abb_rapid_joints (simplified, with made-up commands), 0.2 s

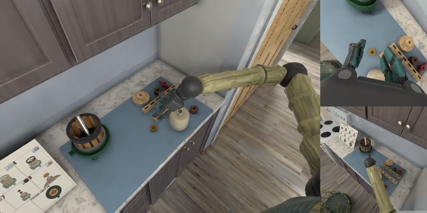R joints 78 64 103 125 70 64 29, 704 -209 213, 47 31 -83, 56 -83 2, 51. Torso joints 763. Base. Camera 336 187 923, 42 -46 -78, -74 -68 0
MoveAbsJ [77.7,64.4,102.9,125.0,70.1,64.1,28.7], v10, fine, tool0;
g_MoveTo 51.3;
Set_torso [763.3];
Set_base [0.0,0.0,0.0];

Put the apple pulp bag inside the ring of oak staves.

MoveAbsJ [75.5,70.6,103.0,129.2,62.7,60.0,36.7], v300, fine, tool0;
